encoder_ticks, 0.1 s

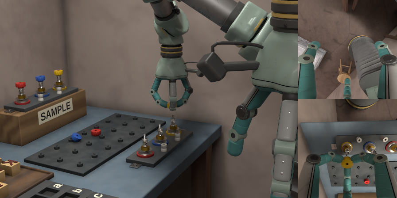R joints 136 34 87 121 50 61 21, 67 -595 87, 0 -1 -100, 100 -9 0, 21, tips 0 -19 131, 16 9 131, -16 9 132. L joints 116 25 -86 97 -108 126 -58, 444 87 259, 0 0 -100, 0 -100 0, 142, tips 0 82 147, 71 -41 147, -71 -41 147. Torso joints 253. Base. Camera 826 362 468, -56 -78 -28, -81 59 -2
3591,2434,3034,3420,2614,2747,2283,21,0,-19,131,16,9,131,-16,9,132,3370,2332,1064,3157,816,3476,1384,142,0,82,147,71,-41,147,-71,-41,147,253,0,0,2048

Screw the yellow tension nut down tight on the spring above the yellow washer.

3582,2446,3046,3427,2634,2734,2278,6,0,-10,125,3,1,122,-2,0,122,3370,2332,1064,3157,815,3476,1384,142,0,82,147,71,-41,147,-71,-41,147,253,0,0,2048
